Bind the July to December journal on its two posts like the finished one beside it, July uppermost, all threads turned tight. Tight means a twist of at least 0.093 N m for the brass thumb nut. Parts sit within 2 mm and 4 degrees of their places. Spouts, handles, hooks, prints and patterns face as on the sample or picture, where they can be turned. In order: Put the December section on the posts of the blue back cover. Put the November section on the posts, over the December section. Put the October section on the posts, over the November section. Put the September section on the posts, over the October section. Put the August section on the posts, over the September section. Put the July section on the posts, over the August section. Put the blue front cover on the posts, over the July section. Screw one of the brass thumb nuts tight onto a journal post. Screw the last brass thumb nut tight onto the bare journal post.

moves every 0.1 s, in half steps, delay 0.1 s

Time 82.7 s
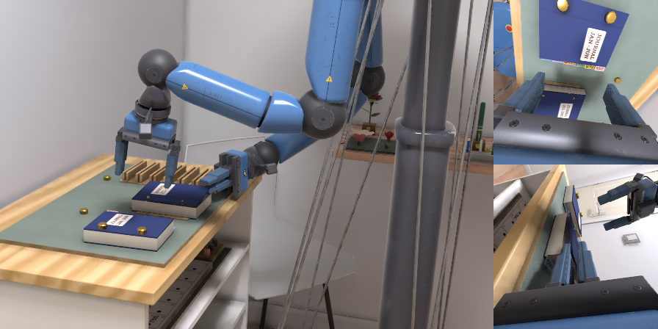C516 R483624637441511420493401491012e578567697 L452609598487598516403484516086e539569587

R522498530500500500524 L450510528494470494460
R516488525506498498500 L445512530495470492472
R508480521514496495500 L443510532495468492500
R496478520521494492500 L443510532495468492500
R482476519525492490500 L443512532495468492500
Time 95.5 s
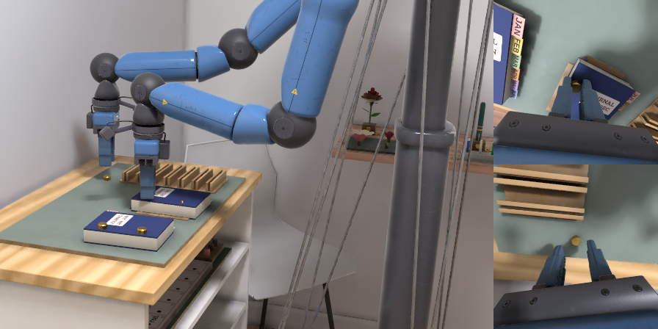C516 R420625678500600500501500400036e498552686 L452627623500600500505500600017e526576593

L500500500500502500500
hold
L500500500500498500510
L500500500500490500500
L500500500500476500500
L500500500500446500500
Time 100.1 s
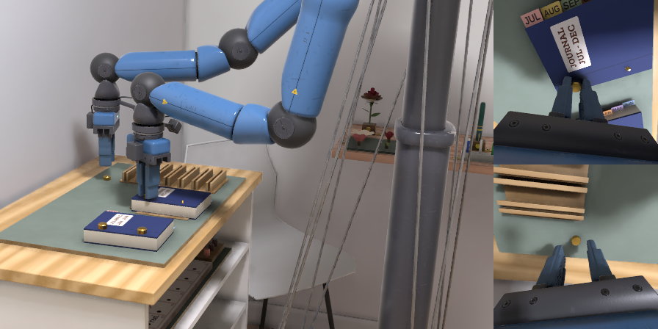C516 R420625678500600500501500400036e498552686 L452627623500600500563500422016e526576593

L500500500500610500500
L500500500500610500500
L500500500500610500500
L500500500500610500500
L500500500500610500500
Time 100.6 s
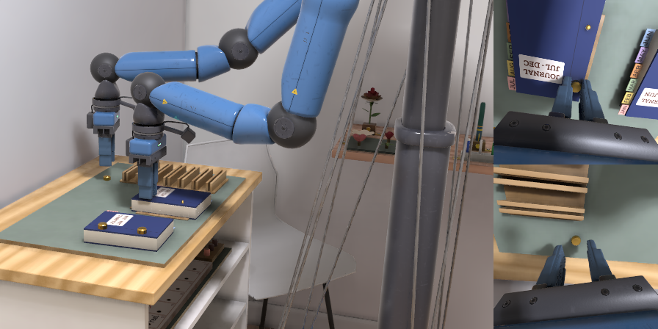C516 R420625678500600500501500400036e498552686 L452627623500600500464500407016e526576593

L500500500500610500500
L500500500500610500500
L500500500500608500500
L500500500500610500500
L500500500500610500500
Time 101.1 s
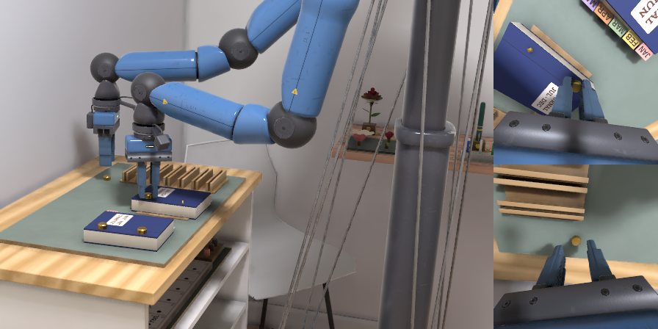C516 R420625678500600500501500400036e498552686 L452627623500600500401500484016e526576593

L500500500500610500500
L500500500500610500500
L500500500500608500500
L500500500500610500500
L500500500500608500500
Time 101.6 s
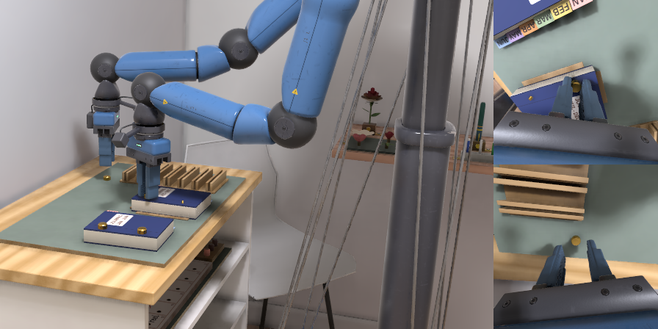C516 R420625678500600500501500400036e498552686 L452627623500600500436500577016e526576593

L500500500500600500500
L500500500500584500500
L500500500500550500500
hold
L500500500500502500500
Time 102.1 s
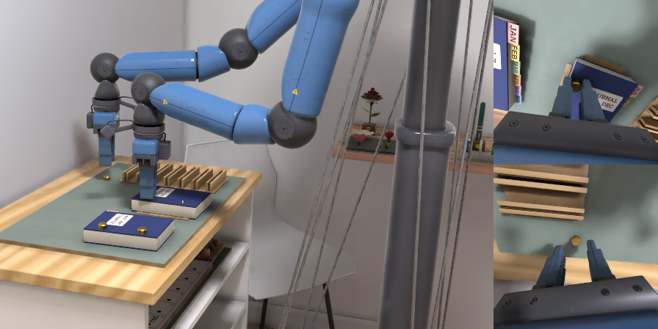C516 R420625678500600500501500400036e498552686 L452627623500600500512500599016e526576593

hold
L500500500500498500511
L500500500500490500500
L500500500500476500500
L500500500500446500500
L500500500500414500500
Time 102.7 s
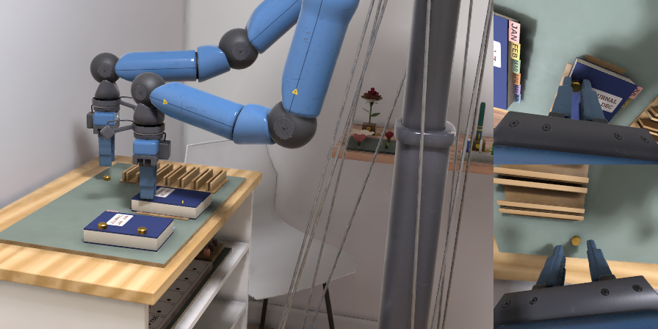C516 R420625678500600500501500400036e498552686 L452627623500600500504500600022e526576593

L500500500500398500500
L500500500500392500500
L500498500500390500500
L500498500500392500500
L500500500500390500500
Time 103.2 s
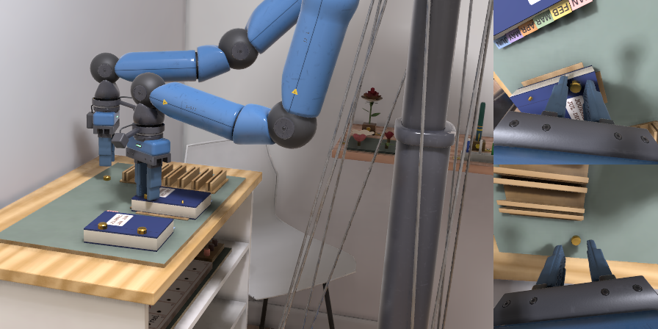C516 R420625678500600500501500400036e498552686 L452627623500600500422500562027e526576593

L502500500500390500500
L502500500500390500500
L500500500500390500500
L500500500500390500500
L500498500500390500500
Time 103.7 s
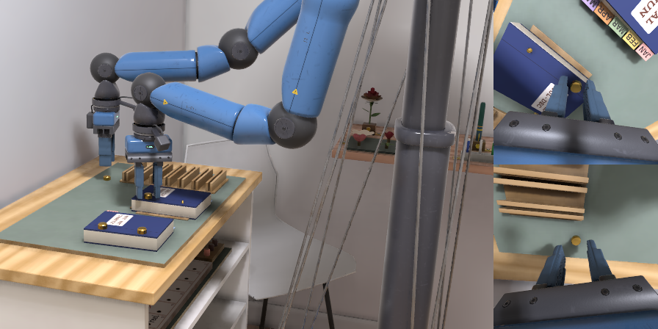C516 R420625678500600500501500400036e498552686 L452627623500600500407500464027e526576593

L500498500500390500500
L500500500500392500500
L502500500502390500500
L502500500502390500500
L500500500500390500500
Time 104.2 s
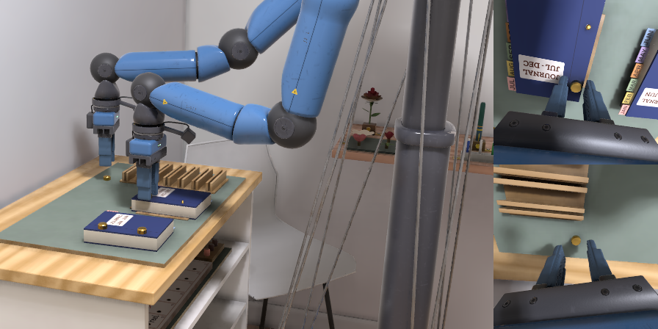C516 R420625678500600500501500400036e498552686 L452627623500600500484500401027e526576593

L500498500500390500500
L500498500500390500500
L500500500500392498500
L500500500500390500500
L500500500500390500500
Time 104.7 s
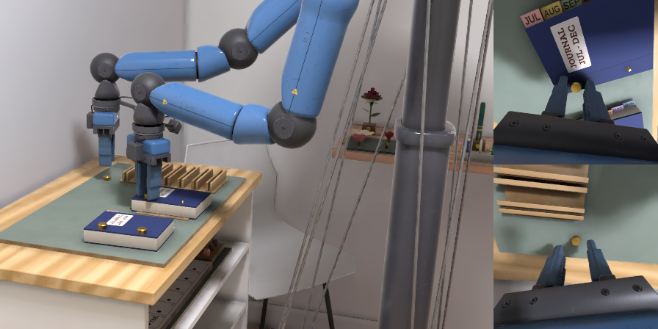C516 R420625678500600500501500400036e498552686 L452627623500600500578500437027e526576593

L502500500500390500500
L502498500500390500500
L500500500500392500500
L500500500500394500500
L500500500500400500500
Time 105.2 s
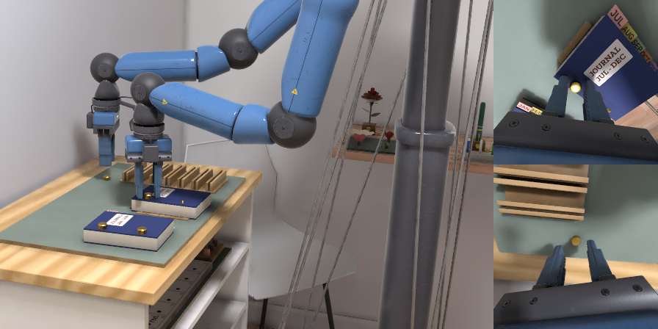C516 R420625678500600500501500400036e498552686 L452627623500600500594500535027e526576593

L500500500500418500473
hold
L500498500500506500500
L502498500500552500500
L502498500500586500500
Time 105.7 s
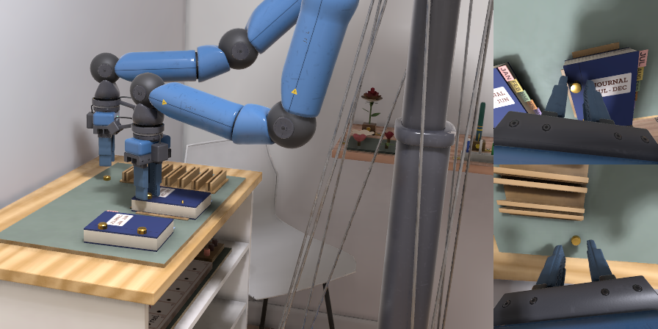C516 R420625678500600500501500400036e498552686 L452627623500600500563500577026e526576593

L500500500500602500500
L500500500500608502500
L500500500500610502500
L500500500500610500500
L500500500500608500500
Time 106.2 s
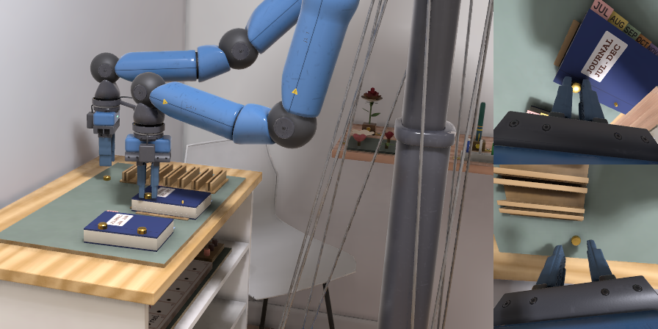C516 R420625678500600500501500400036e498552686 L452627623500600500600500494016e526576593

L500500500502610500500
L500500500502610500500
L500500500500610500500
L500500500500610500500
L500500500502610500500
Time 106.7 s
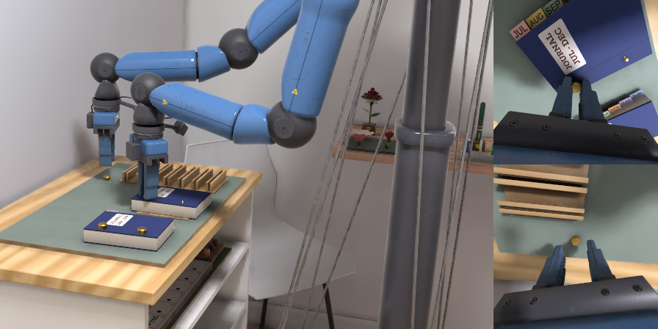C516 R420625678500600500501500400036e498552686 L452627623500600500545500411016e526576593

L500500500502608500500
L500500500500610500500
L500500500500610500500
L500500500500610500500
L500500500500610500500
